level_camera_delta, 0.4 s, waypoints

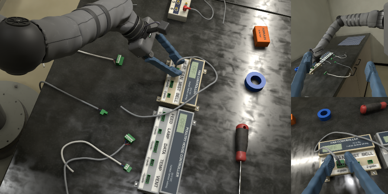R 144 938 617, 70 69 -17, -24 0 -97, 25. L -322 670 998, 28 7 -96, -89 38 -24, 124. Camera 1858, 5 87 48, 100 -6 0

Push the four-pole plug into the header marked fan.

R500499500500500501485
